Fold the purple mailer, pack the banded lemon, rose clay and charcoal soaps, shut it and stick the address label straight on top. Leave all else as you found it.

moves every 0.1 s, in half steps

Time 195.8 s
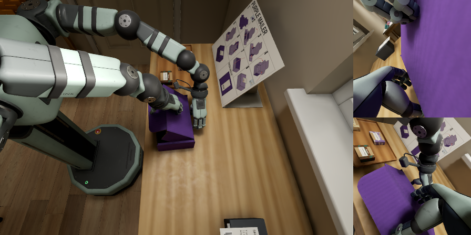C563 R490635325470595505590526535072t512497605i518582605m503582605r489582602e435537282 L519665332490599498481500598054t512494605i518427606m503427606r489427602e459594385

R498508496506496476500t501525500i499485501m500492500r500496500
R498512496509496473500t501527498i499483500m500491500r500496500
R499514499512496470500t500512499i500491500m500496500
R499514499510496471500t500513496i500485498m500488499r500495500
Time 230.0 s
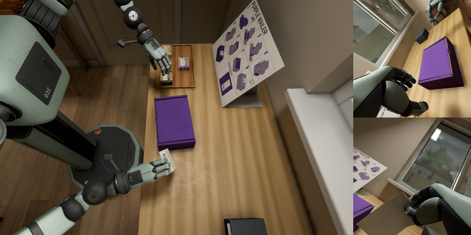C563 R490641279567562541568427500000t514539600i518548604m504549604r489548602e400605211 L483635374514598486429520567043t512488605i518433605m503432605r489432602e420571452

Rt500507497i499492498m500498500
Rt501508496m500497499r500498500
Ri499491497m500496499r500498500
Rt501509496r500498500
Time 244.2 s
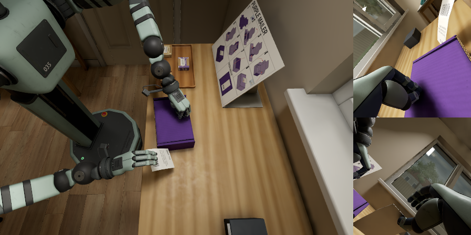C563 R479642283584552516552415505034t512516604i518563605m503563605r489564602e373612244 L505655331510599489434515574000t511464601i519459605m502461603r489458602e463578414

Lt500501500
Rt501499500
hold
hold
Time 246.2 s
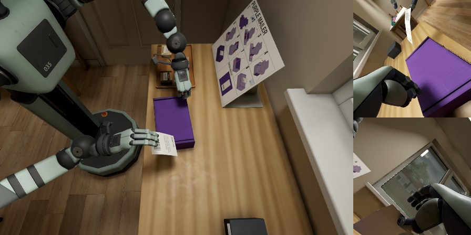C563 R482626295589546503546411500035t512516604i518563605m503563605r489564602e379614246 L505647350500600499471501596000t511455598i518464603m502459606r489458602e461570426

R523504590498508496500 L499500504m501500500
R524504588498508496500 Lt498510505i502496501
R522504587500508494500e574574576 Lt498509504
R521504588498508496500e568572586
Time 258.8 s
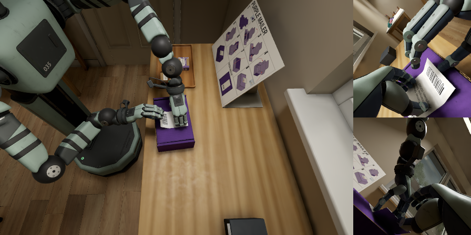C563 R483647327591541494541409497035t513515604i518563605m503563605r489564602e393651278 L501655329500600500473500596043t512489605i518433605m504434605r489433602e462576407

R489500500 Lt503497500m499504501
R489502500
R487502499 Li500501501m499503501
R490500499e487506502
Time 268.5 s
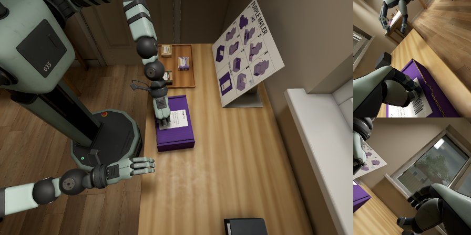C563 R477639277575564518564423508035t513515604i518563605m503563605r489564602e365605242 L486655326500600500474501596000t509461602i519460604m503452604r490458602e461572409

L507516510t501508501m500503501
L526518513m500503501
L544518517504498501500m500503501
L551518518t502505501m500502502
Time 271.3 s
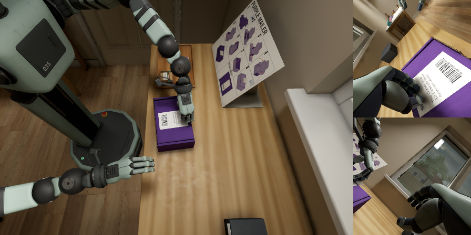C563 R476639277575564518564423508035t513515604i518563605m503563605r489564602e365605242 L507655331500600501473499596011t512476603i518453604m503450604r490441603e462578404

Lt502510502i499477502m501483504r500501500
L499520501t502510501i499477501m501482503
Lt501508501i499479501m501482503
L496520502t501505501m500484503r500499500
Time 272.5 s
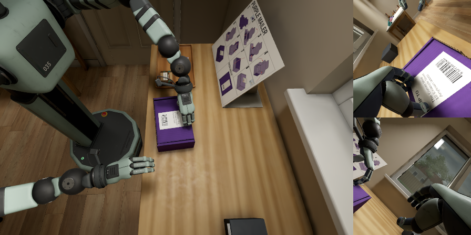C563 R477639277575564518564423508035t513515604i518563605m503563605r489564602e365605242 L508655331500600501473499596047t513487604i517424605m504431604r490433603e462578404

L500500503500500500500t503461486i500525498m500512499
L497498506503500503500t499513502i501505501m500500502
L496492510t498527507i501501501r500499500
L493478507503498500500i501493501
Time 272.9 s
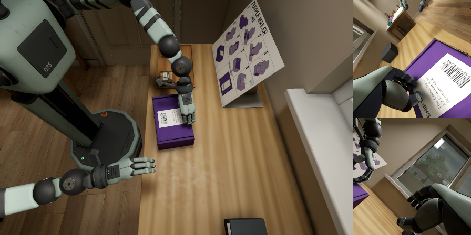C563 R477639277575564518564423508035t513515604i518563605m503563605r489564602e364605242 L508654331499600501473498596027t513476603i518436606m504436605r490433603e461577404

L494478503m500497501
Lm500499500
hold
hold
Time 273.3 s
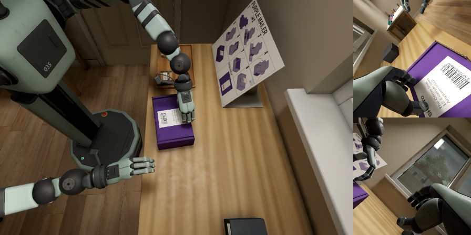C563 R477639277575564518564423508035t513515604i518563605m503563605r489564602e364605242 L507651331499600502472498596043t513488605i518433606m504433606r490432603e461575405

L500468503496496499500
L499440501493490496500
L496432504491482495500
L493444510491476495500
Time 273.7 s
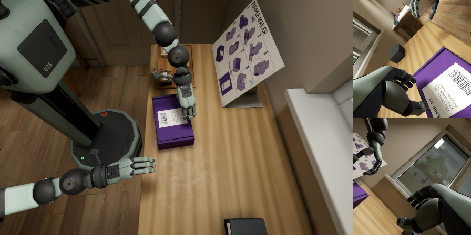C563 R477639277575564518564423508035t513515604i518563605m503563605r489564602e364605242 L507642331502600498466503594043t513488605i518433606m504433606r490432603e460569409

R499498501 L487460526491472495500
L476472540491472495500
L461480562490474493500
L450482579490474493500
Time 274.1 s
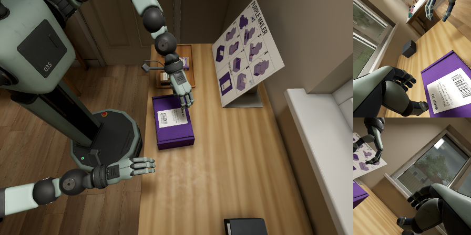C563 R477639277575564518564423508035t513515604i518563605m503563605r489564602e364605242 L503635338507599492448511585043t513488605i518433606m504433606r490432603e458561421

L445486588493476496500e479482595
L442490588494480497500e475488591
L442496591494482497500
L442496591494482497500
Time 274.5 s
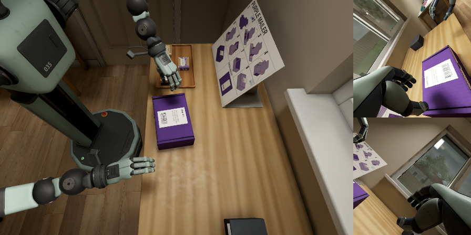C563 R477639277575564518564423508035t513515604i518563605m503563605r489564602e364605242 L492633356512599488436517575043t513488605i518433606m504433606r490432603e452558441

L440496590494482497500
L446498584496484496500
L465500555497490497500
L486500520
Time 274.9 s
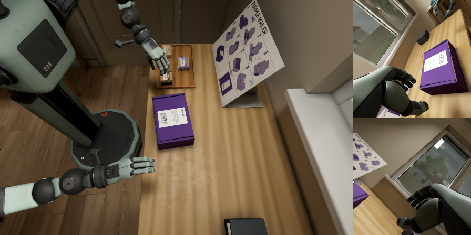C563 R477639277575564518564423508035t513515604i518563605m503563605r489564602e364605242 L482633372516598485428522566043t513488605i518433606m504433606r490432603e444558457

hold
hold
hold
hold
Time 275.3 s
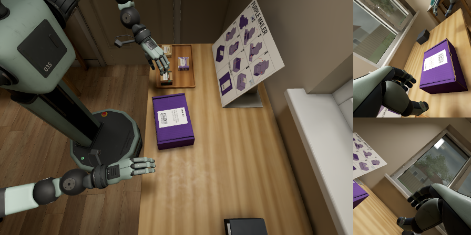C563 R477639277575564518564423508035t513515604i518563605m503563605r489564602e364605242 L482633372515598486428521566043t513488605i518433606m504433606r490432603e444558457

hold
hold
hold
hold
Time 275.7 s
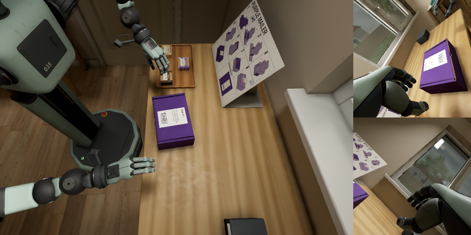C563 R477639277575564518564423508035t513515604i518563605m503563605r489564602e364605242 L482633372516598486428521566043t513488605i518433606m504433606r490432603e444558457

hold
hold
hold
hold
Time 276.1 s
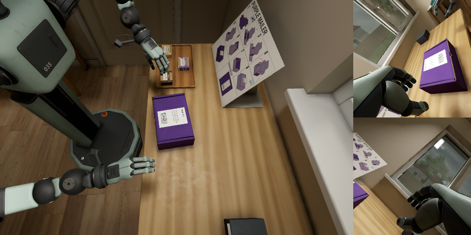C563 R477639277575564518564423508035t513515604i518563605m503563605r489564602e364605242 L482633372515598486428521566043t513488605i518433606m504433606r490432603e444558457

done
